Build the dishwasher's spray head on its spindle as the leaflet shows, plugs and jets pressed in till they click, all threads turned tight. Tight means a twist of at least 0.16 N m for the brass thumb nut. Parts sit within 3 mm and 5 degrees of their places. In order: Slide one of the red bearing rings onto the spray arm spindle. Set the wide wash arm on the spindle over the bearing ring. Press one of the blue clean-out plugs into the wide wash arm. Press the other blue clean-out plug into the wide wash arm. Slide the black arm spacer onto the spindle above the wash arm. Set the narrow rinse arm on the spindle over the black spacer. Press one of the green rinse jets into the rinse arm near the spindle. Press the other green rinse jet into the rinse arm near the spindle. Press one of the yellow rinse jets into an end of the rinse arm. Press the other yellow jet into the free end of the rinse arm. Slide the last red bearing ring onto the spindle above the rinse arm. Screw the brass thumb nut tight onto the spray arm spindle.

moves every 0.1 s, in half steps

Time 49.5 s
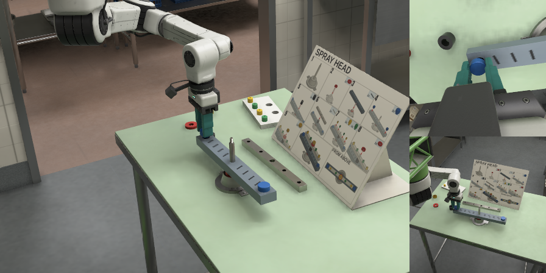C528 R486715652500600500542500409028e439647719

R504502492
R504504492
R499506498
R498506501
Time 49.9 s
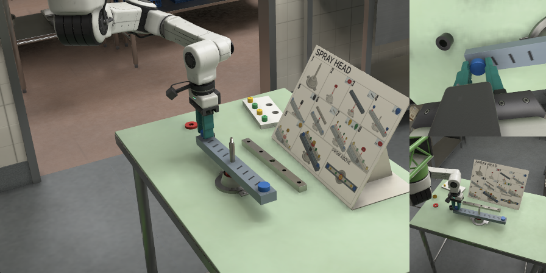C528 R487716651500600500542500409028e440648718

hold
hold
R500510500
R500518500e500504500
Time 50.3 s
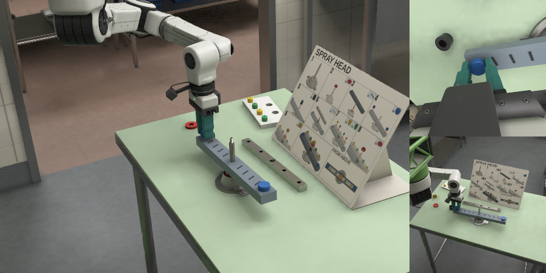C528 R487717651500600500542500409028e440648718

R500522500e499508498
R500524500e497510499
R500520500e497510499
R498514501e499506498
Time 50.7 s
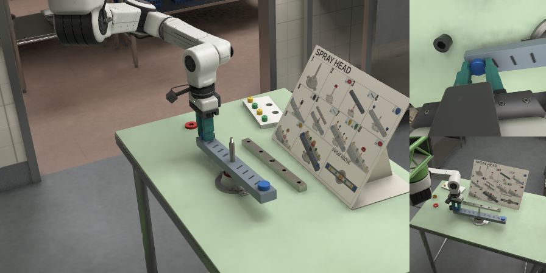C528 R487718651500600500542500409028e440649718

R498502501
R500488500
R500476500
R500470500
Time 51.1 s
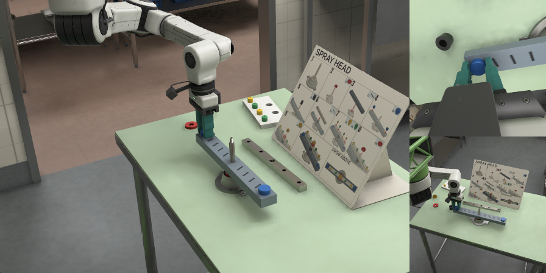C528 R487715651500600500542500409028e440648718

R500478500
hold
hold
R499504503
R499514503500500500515
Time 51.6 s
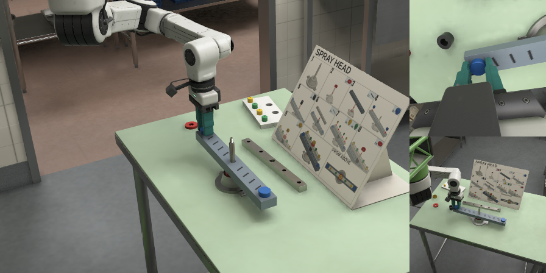C528 R487714651500600500542500409028e440647718

hold
R500506500
hold
R500500500
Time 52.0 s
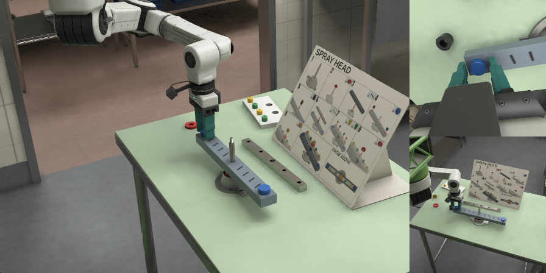C528 R487716651500600500542500409043e440648718

hold
R501496502
R503476509
R506458523
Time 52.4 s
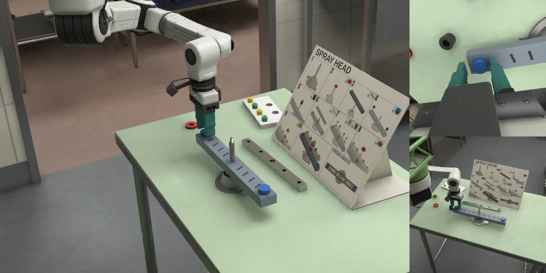C528 R487714652500600500542500409043e440647719

R511470553500500500503e466466518
R516500579e451474516
R510532579e445494512
R499552561e451512506
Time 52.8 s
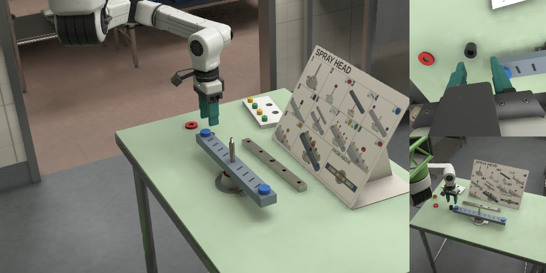C528 R490714667499600500542500409046e431642722

R496558533
R497550511
R500530500
hold
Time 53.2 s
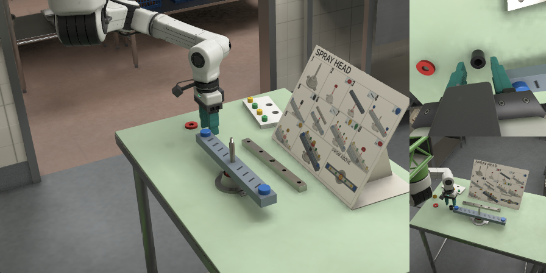C528 R489723670499600500542500409046e427647721

hold
hold
R500516500
R499534498
R499538498
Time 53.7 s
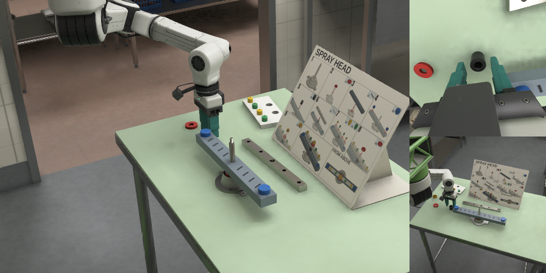C528 R489725670500600500542500409046e427649721

R499528498
R500516500
hold
R498500501
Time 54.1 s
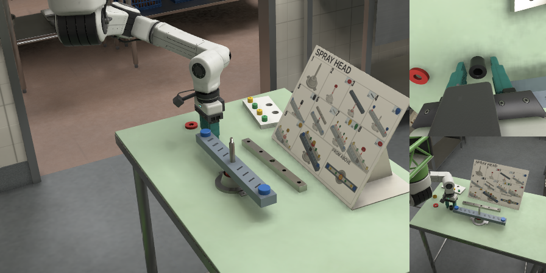C528 R489731670500600500542500409046e427651720

R498498501500500500472
hold
hold
hold
hold
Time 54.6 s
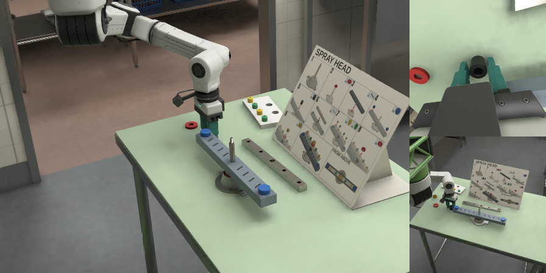C528 R489731670500600500542500409031e427651720

hold
hold
hold
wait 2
R503468501
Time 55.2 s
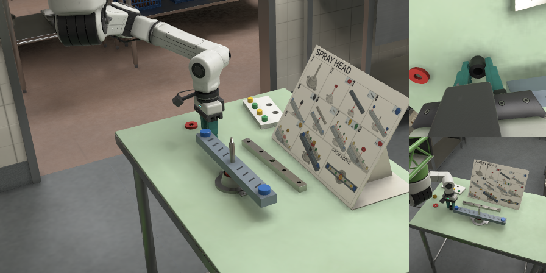C528 R489730670499600500542500409028e427651720

R506436500e508462510
R521422489500504500500e528454509
R536426469500508500500e553464501
R535432442500508500500e570476494
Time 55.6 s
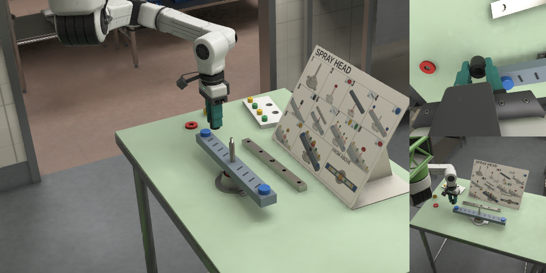C528 R493716667500600500540500408028e433643721

R523438418500508500500e580482486
R516442408500508500500e587484477
R513444407500510500500e590484472
R513444407500510500500e592482467
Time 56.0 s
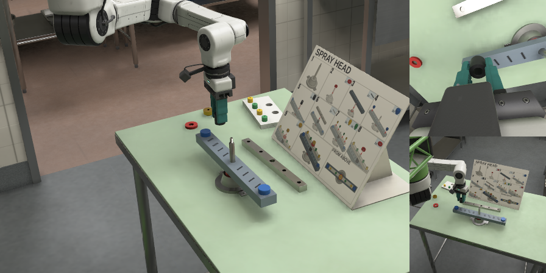C528 R498702646500600500533500406028e451639717

R513444407500508500500e594478460
R515444406500508500500
R518446408500508500500
R520448409498508501500
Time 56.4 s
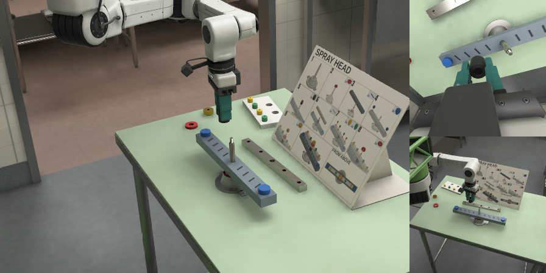C528 R501690627500600501527501404028e471635706

R520452413498508501500
R518460429500506500500e566474440
R516470446e548476454
R509484470
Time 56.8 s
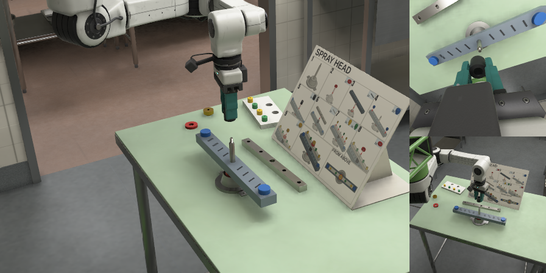C528 R505683613500600501524501403028e485630694

hold
hold
R498500501500502500500
hold
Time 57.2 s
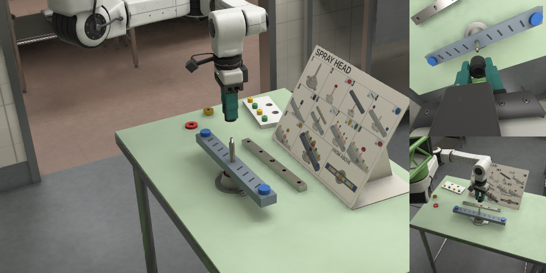C528 R505683612500600500523500403028e486630692

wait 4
R501500502
hold
hold
hold
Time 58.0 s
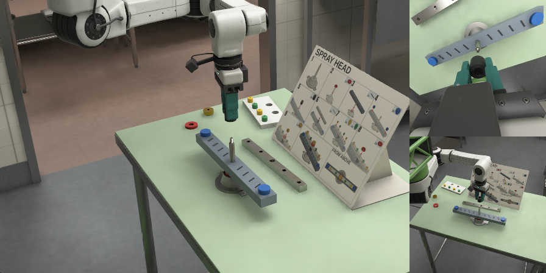C528 R505683613500600500523500403028e486630693

R499528498
R497554499
R497560499
R500550500
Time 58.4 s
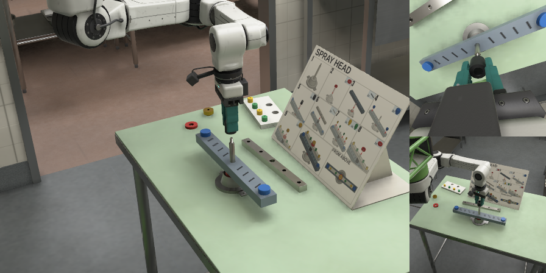C528 R504693612500600500523501403028e486636692

R500538500
R500526500e497508503
R500520500
R500520500
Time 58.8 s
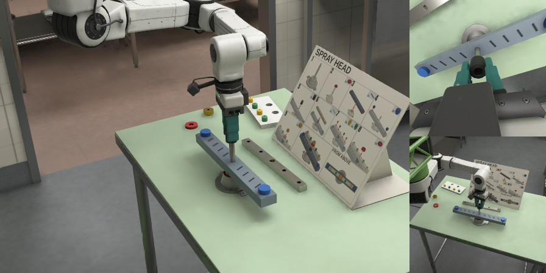C528 R504699613500600500523500403028e485639692

R500526500
R500532500
R499542498
R499552498
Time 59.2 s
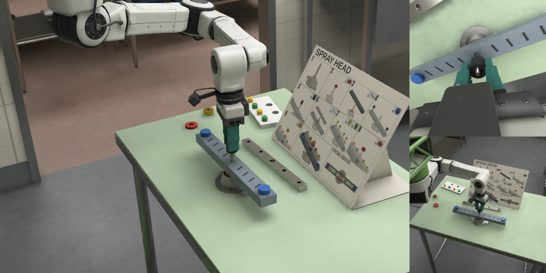C528 R505707612500600500523501403028e484643692

R500550500
R498540501
R500522500
Re499498503
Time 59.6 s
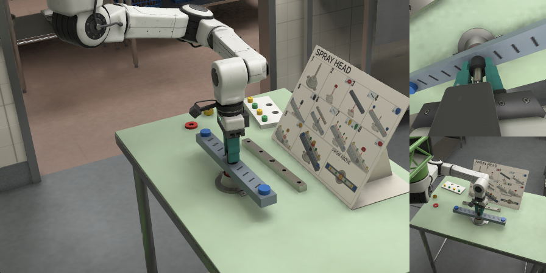C528 R504714613500600500523500403028e483648692

R500502500
hold
R500502500500500500515
hold
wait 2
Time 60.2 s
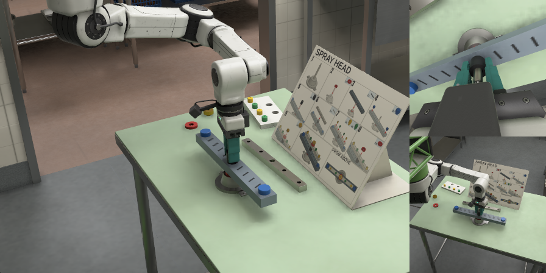C528 R504714613500600500523500403028e483648692

hold
hold
R500494500
R500466500
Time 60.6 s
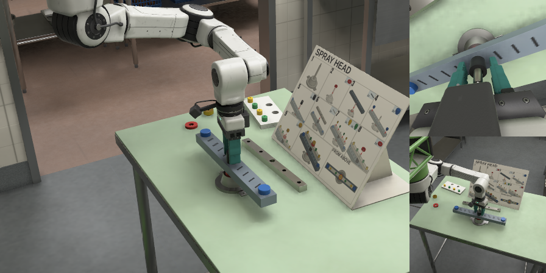C528 R505713613500600500523500403043e483648692

R500436500e508462506
R503424501500510500500e512448504
R507430502500520500500
R518452509500530500500
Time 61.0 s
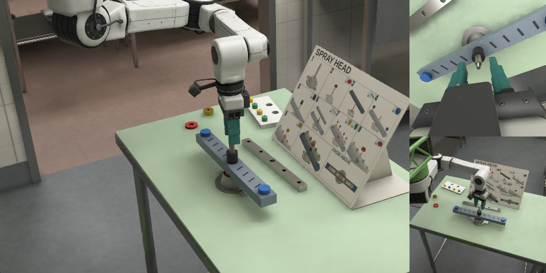C528 R506698613500600500514500401043e485639693

R528476516500536500503
R536500520500538500500
R536512520500538500500
R535520522500538500500
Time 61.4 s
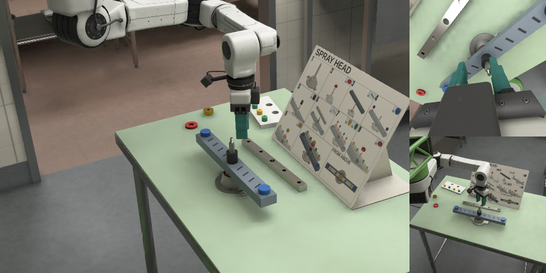C528 R513699617500600500486500401046e484636694

R533522523500538500500
R531524523500538500500e496496506
R529524524500538500500
R530522526499536498500
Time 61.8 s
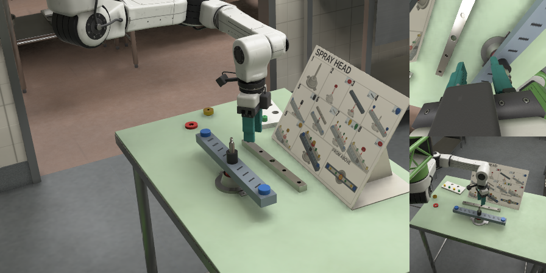C528 R520704622499600500459500409046e483636695

R530522526499536498500
R530520528500538500500
R530520528500538500500
R530522526500538500500
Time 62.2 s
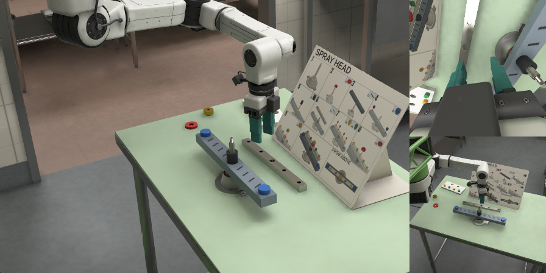C528 R526708628499600500436499423046e482638696

R528524522502538499500
R527528518501538497500e503500497
R522534516499538498500
R516540511500536500500
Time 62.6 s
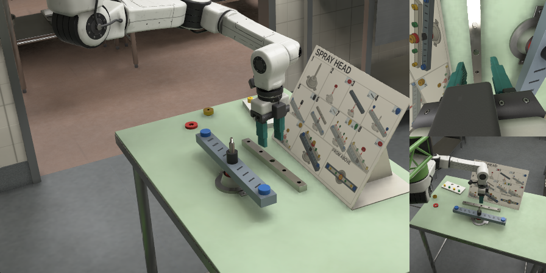C528 R532715632500600500417500444046e482639696

R509548508500530500500
R505554503500518500500
R501552502
R499534498
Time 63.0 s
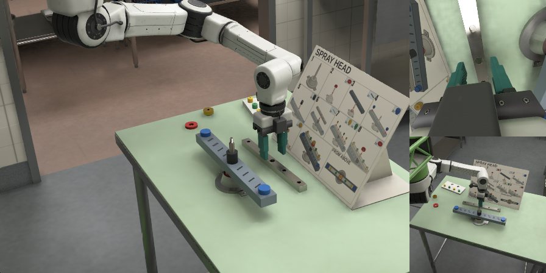C528 R532726632499600500411499454046e482645694

hold
hold
hold
hold
R497514499
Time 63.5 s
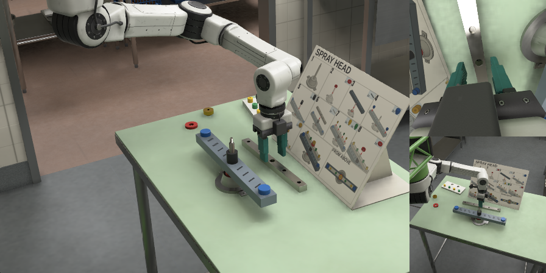C528 R532727632500600500411500454046e482646694

R497526497
R497530497e501510496
R497524499
R498514501
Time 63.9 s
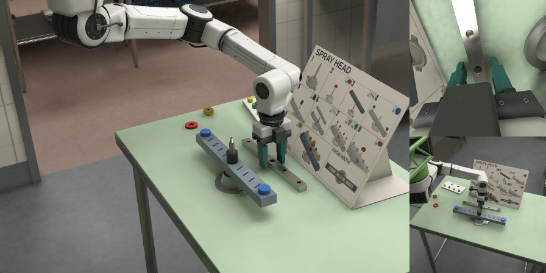C528 R532732632500600500411500454046e482648693

R500504500
hold
R500498500500502500466
hold
hold
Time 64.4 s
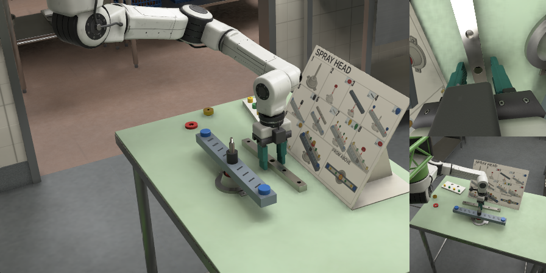C528 R532732632500600500411500455046e482649692

hold
hold
hold
hold
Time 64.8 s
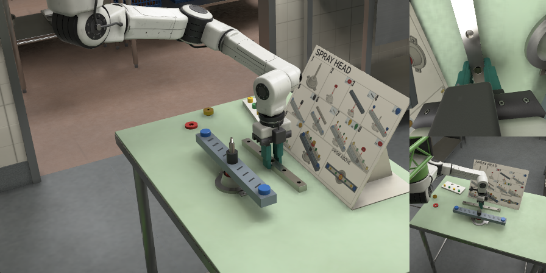C528 R532732632500600500411500455024e482649692

hold
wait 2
R497468499
R492434496
R477410489
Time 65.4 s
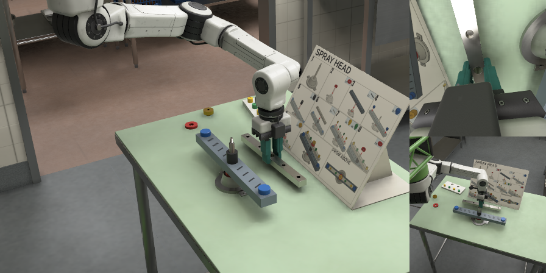C528 R531726632500600500411500455024e482646694

R460406482500502500500e496446520
R443408475e496446518
R433416470e496452514
R428422463500502500500e499460509
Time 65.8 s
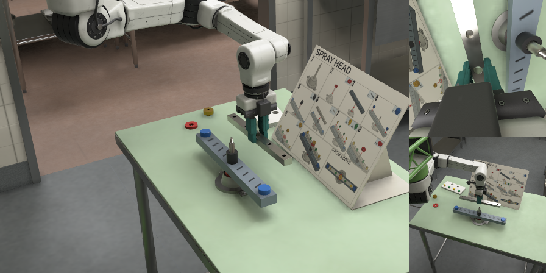C528 R522709628500600500411500455024e481635698

R429424458e506464498
R429430452501502502500e515462493
R427436446
R425448441501502502500
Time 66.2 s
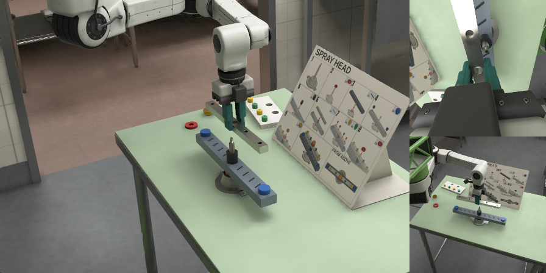C528 R507694619500600500410501456024e483627696

R428460442
R445494455498502501500
R465520472498502501500
R483520487
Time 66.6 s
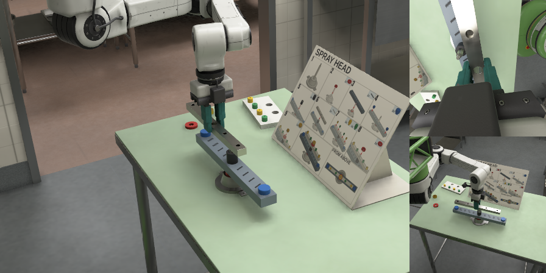C528 R494690608500600500410500457024e489628690

hold
hold
R500500500
R504500501
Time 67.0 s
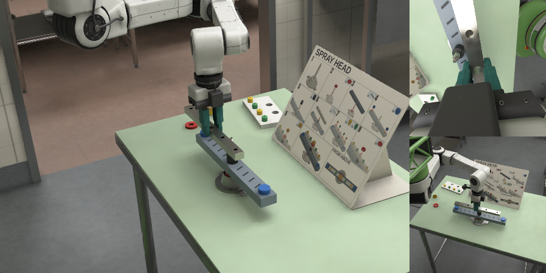C528 R493691607500600500409500458024e489629690

R520500508e496492506
R540502518e491492509
R550508523e487498517
R549514521
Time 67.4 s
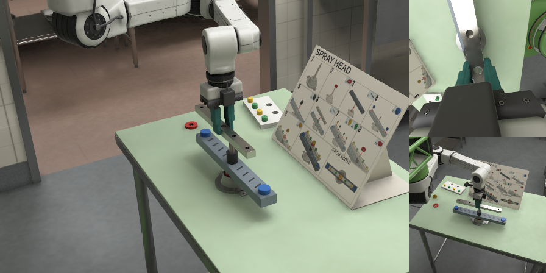C528 R501693611500600500409500458024e487628692

R535520516
R518526509
R505526503
R500522500
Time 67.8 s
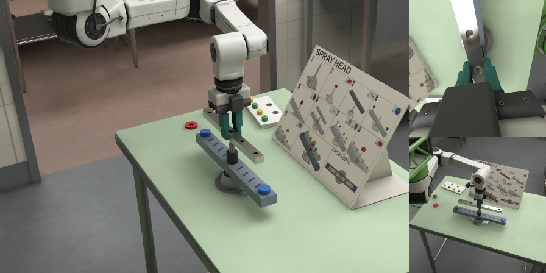C528 R505698612500600500409500458024e486631693

R500520500
R500520500
R500522500
R500526500
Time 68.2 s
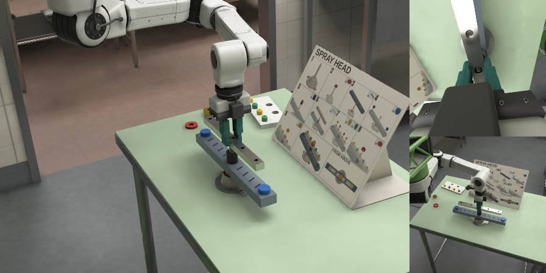C528 R505703613500600500409500458024e486634692

R500530500
R500530500e499514498
R500518500e501504497
hold
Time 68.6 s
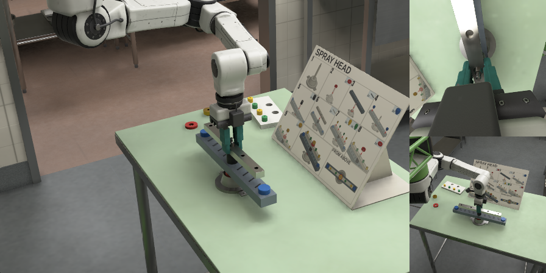C528 R505708613500600500409500458024e486637692

hold
R500502500500500500513
hold
hold
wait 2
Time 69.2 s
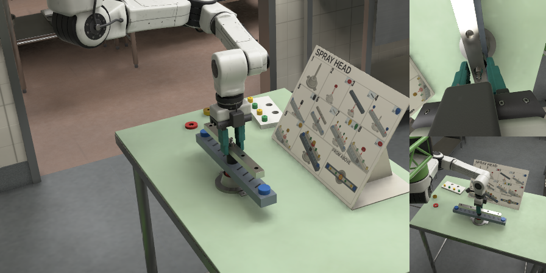C528 R505708613500600500409500458037e486637692

hold
R500480500
R501448502500496500500
R505428521500486500497
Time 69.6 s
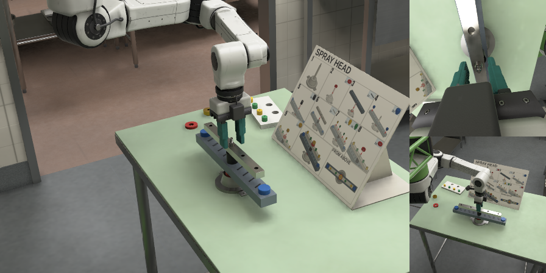C528 R505701613500600500410500456037e486634692

R516432554500476500500
R525456582500468500500e447468556
R533484599500464500500e434480562
R534504607500464500500
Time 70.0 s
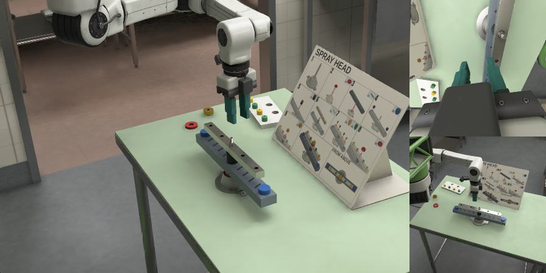C528 R511694631500600500423500436034e476628703

R534512609500464500500
R534516607502466499500
R536518606502466499500
R536518606500464500500e454502526
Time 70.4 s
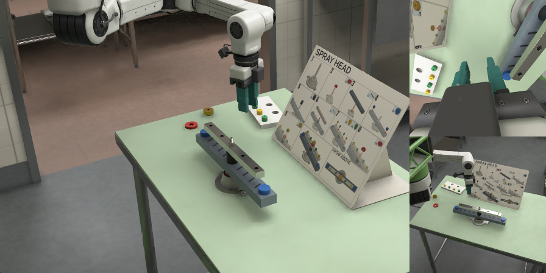C528 R518698654500600500442500418034e463630712

R534516607500464500500
R534516607502466499500
R534518607502466499500
R533524605500464500500
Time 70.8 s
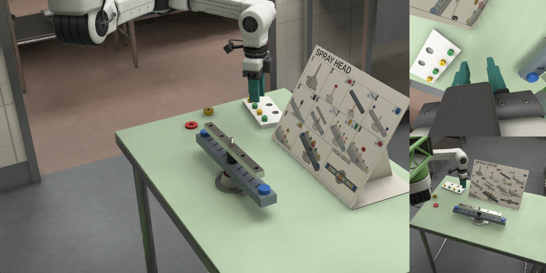C528 R526701676500600500465500406034e455631716

R532534603500464500500e485514505
R529554585502466499500
R520574561502468499500
R511582534501476497500
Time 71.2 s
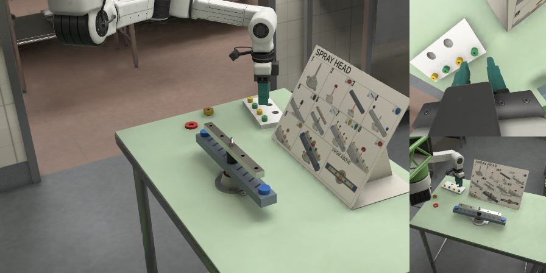C528 R531714693499600500489500401034e454638716

R504574513
R500550500
R499522498
R500504500500500500500
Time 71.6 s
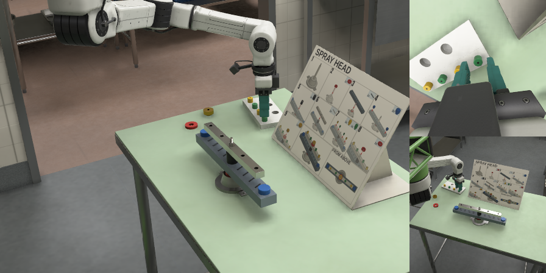C528 R531723694500600500491500400034e454644714

hold
hold
R499512498
R499526498e505508496
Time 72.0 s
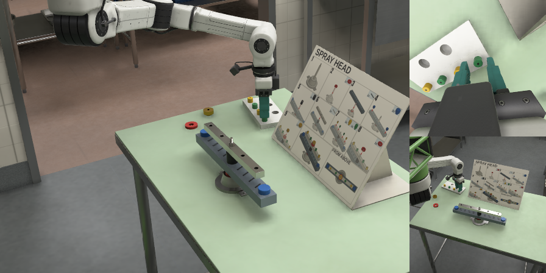C528 R531725693500600500491500400034e454645714

R499530498
R500522500
hold
hold
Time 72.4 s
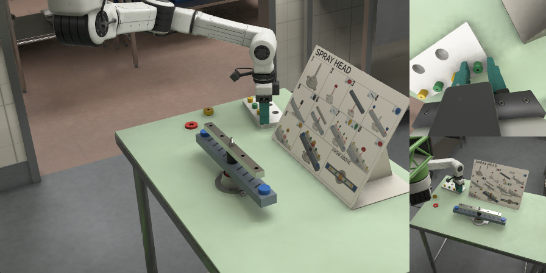C528 R531729693500600500491500400034e455647713

R500500500
R500500500500500500474
hold
hold
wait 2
